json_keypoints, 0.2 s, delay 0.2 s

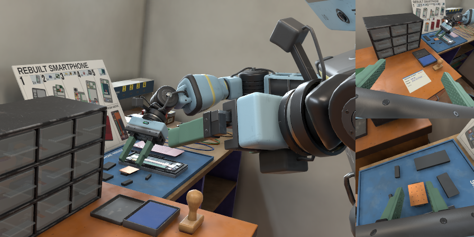R 638 -118 47, 21 68 -70, 95 -31 -2, 44. L 371 445 289, 64 -64 -42, -74 -66 -13, 110. Base. Camera 340 923 419, 17 -96 -22, -97 -20 10
{"right": {"points": [613.0, -199.8, 130.6, 608.3, -107.9, 47.3, 668.7, -127.6, 46.3]}, "left": {"points": [293.2, 522.0, 339.4, 322.5, 402.3, 280.7, 418.5, 488.4, 297.0]}, "base": [0.0, 0.0, 0.000]}

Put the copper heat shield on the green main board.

{"right": {"points": [613.9, -197.9, 116.1, 609.4, -106.1, 32.7, 669.8, -125.9, 31.8]}, "left": {"points": [293.2, 522.2, 339.1, 322.5, 402.6, 280.3, 418.5, 488.6, 296.6]}, "base": [0.0, 0.1, 0.000]}
